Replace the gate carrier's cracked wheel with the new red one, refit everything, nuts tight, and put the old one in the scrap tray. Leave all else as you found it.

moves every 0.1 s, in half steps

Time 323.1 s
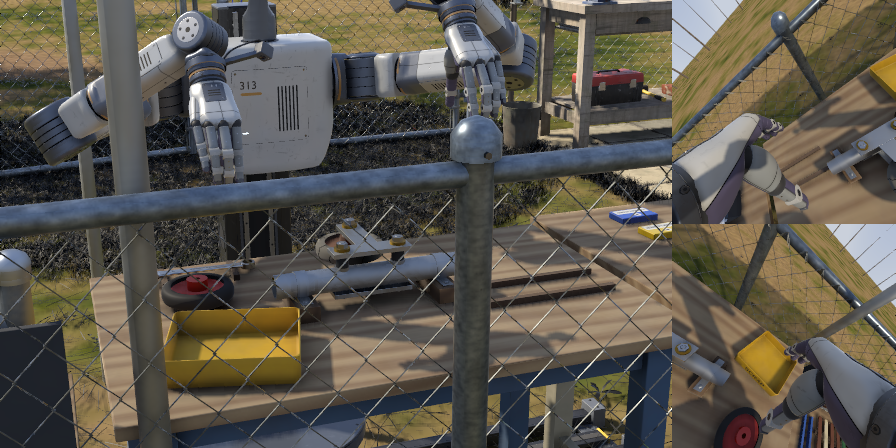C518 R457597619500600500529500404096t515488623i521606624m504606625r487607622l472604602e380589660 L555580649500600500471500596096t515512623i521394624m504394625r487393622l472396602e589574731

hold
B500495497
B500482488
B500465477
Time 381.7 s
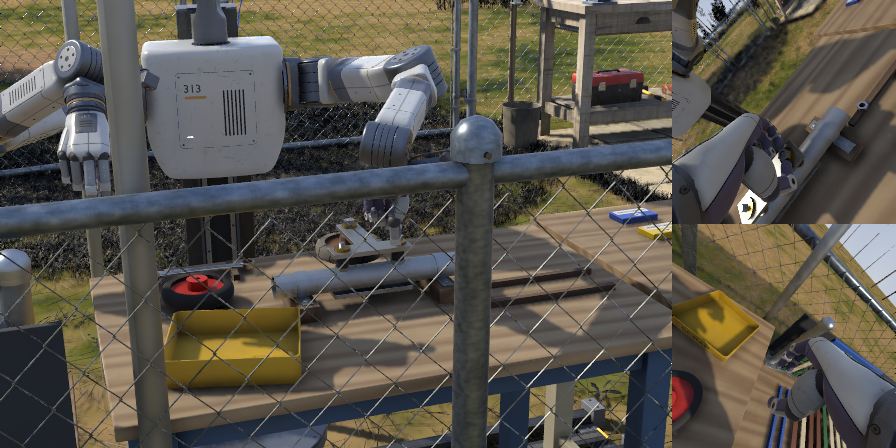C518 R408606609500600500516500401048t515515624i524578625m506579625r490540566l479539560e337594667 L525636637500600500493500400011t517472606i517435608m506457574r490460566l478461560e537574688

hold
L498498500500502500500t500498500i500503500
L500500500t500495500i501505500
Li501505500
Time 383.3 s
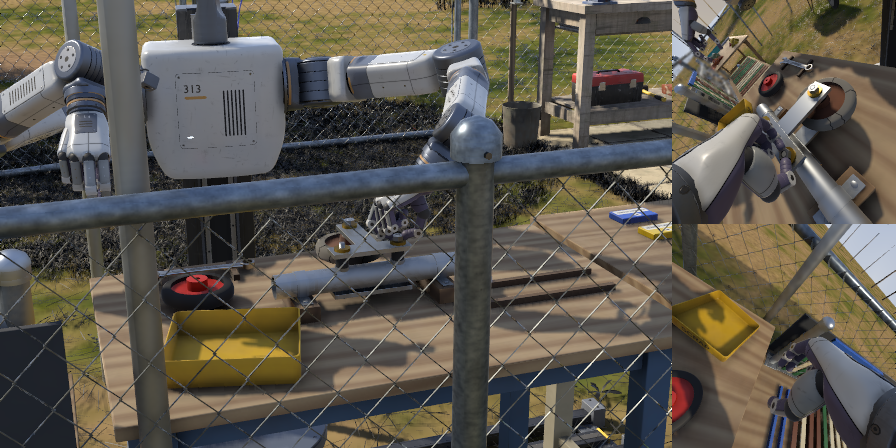C518 R408606609500600500517500401048t515515624i524578625m506579625r490540566l479539560e337594667 L526635636501600500599499514004t518468606i518440608m506457566r491460559l479461554e561574711

L502500502500374500500e549464600
L502500502498390502500
L500500504498404502500m500499498r499499499l500499499
L500500504498414500500e500444538
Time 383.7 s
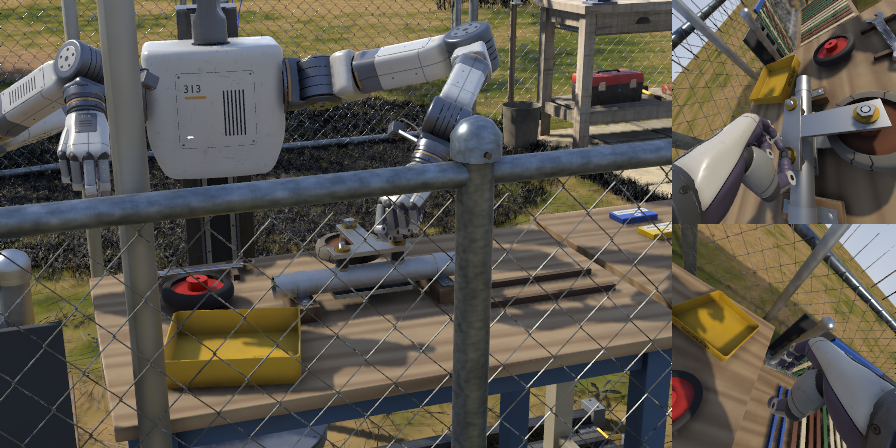C518 R408606609500600500516500401048t515515624i524578625m506579625r490540566l479539560e337594667 L526635636500600501566500575005t518467606i518440608m506456563r490459557l479459552e568568726

L500500502498420500500
L498500504498430500500m500499500r500499499l500499499e480434509
L498500502500434500500e484456501
L498502502502438500500e490478496
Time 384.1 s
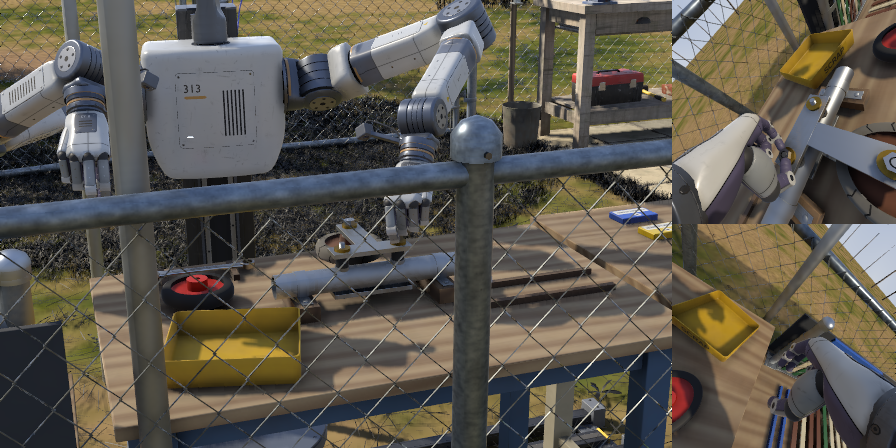C518 R408606609500600500516500401048t515515624i524578625m506579625r490540566l479539560e337594667 L527635636499600500530500595005t517467606i518440608m506455563r490458556l478458551e565557729

L498502504502432498500e498504492
L498502502500424498500e505526488
L498502502500412498500e505544472
L498502502500400498500e498552452
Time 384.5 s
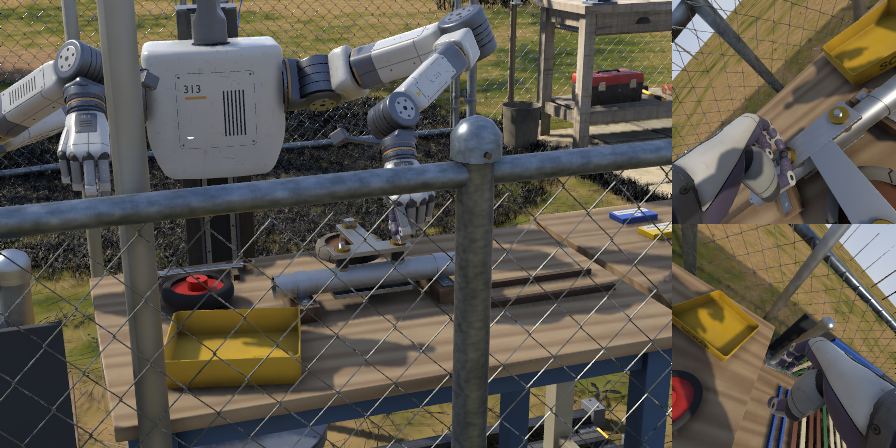C518 R408606609500600500516500401048t515515624i524578625m506579625r490540566l479539560e337594667 L527635637499600500481499598005t517467606i518440608m506455563r490458556l478458551e566560727

L498502502500386498500e476540427
L496502502500374498500
L496500500500366498500
L496500500502364498500e423494398
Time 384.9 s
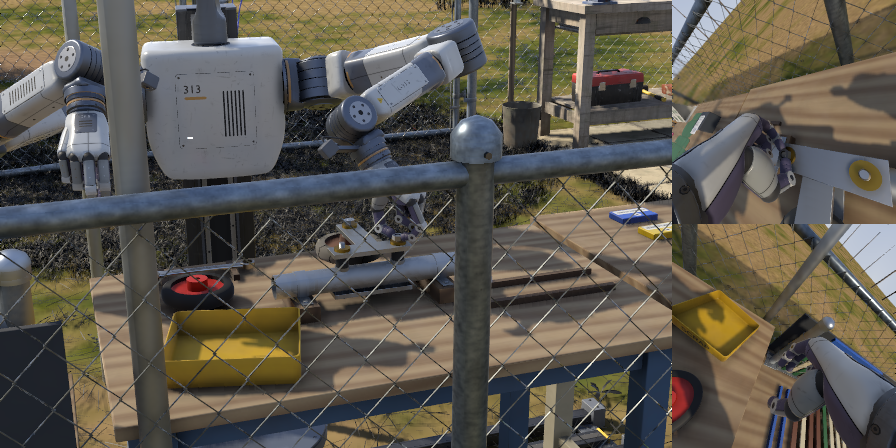C518 R408606609500600500516500401048t515515624i524578625m506579625r490540566l479539560e337595667 L526635637499600499411500545005t517467606i518440608m506455563r490458556l478458551e559565712

L496502500502364498500e415490404
L496500498502364498500
L496500498502364500500e428514429
L496500498502386500500e443514449
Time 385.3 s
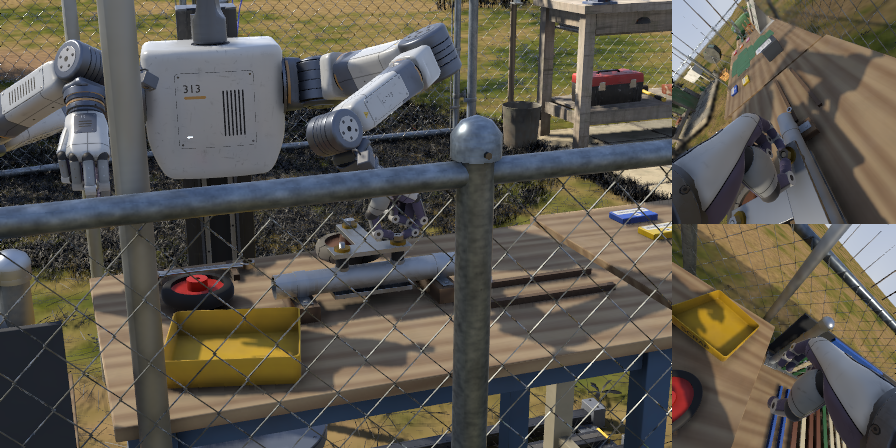C518 R408606609500600500516500401048t515515624i524578625m506579625r490540566l479539560e337594667 L526635637499600499409499459005t517467606i518440608m506455563r490458556l478458551e545565696

L498500498502434500500
hold
hold
L500500498500500500500
hold
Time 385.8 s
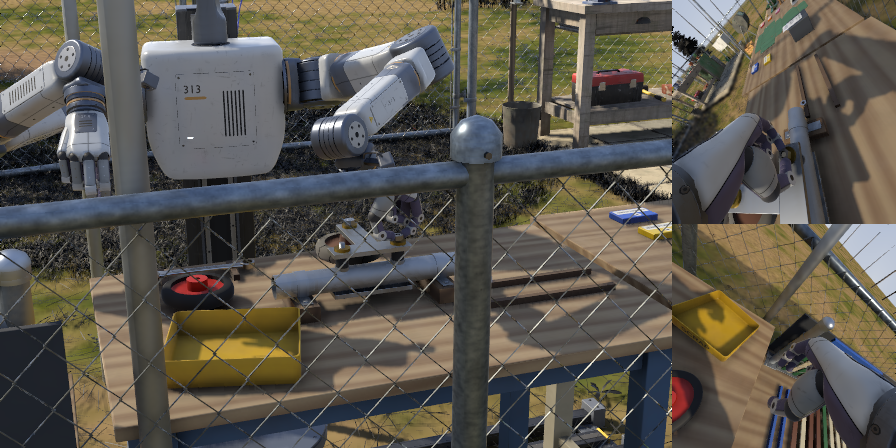C518 R408606609500600500516500401048t515515624i524578625m506579625r490540566l479539560e337594667 L525635637500600500418500443005t517467606i518440608m506455563r490458556l478458551e541566693

hold
L500502498500506500500t500495498i501507497r500499500
L500504498500520500500t500498499i500503499
L502504500500558500500t500501500i500499500r500501500
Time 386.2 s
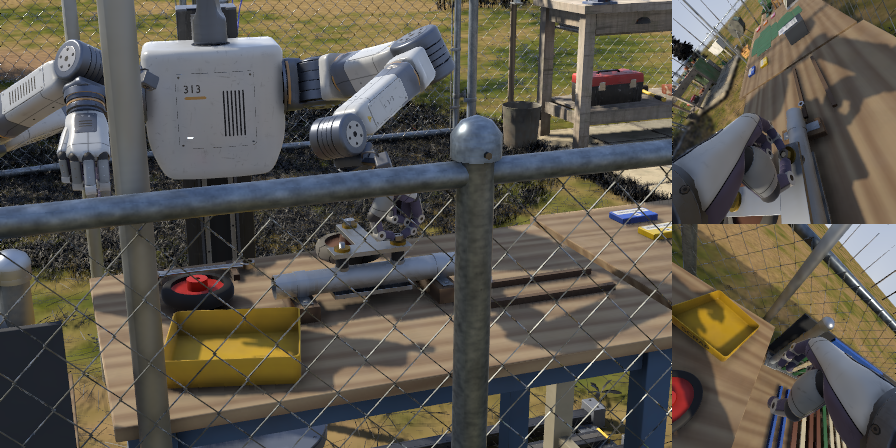C518 R408606609500600500516500401048t515515624i524578625m506579625r490540566l479539560e337594667 L525635637500600500414500450005t517467606i518439608m506455563r490457556l478458551e541566693

L502504500500600500500t500503500i500497500r500501500e540476542
L504502500500628500500t500505501i500496500
L504500500500634500500e568478575
L504500500500632500500t500502500
